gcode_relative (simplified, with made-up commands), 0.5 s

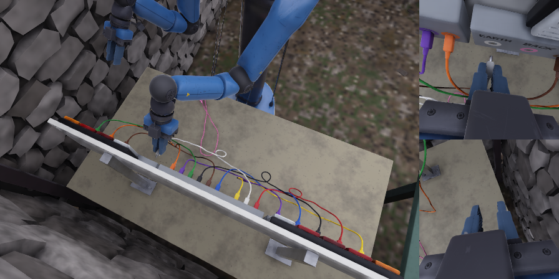R 466 -301 295, 67 0 -74, 0 -100 0, 26. L 635 62 271, 50 9 -86, 18 -98 0, 11. Base. Camera 743 393 1042, -27 -26 -93, -59 81 -5

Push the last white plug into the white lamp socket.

T2 G91 G1 X9.0 Y2.2 Z-0.2 A0.0 B0.0 C0.0 S0.0
